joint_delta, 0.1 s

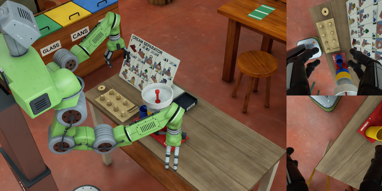R joints 30 -25 82 52 53 -139 -13, 421 -392 921, 0 0 -100, 81 59 0, 126, tips 18 -100 127, 18 102 129, -18 102 129, -18 -102 128. L joints -1 13 87 15 117 151 -77, 573 185 1061, 0 0 -100, 97 -26 0, 80, tips 18 48 146, 18 -48 147, -18 -48 146, -18 48 147. Torso joints 737. Base. Camera -267 -1077 2174, 46 58 -68, 74 -67 -7

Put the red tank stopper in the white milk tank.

Rt500499499i500500500m500500500r500501500 L512501500497500496490501t500500500i500500500m500500500r500500500 B500500500
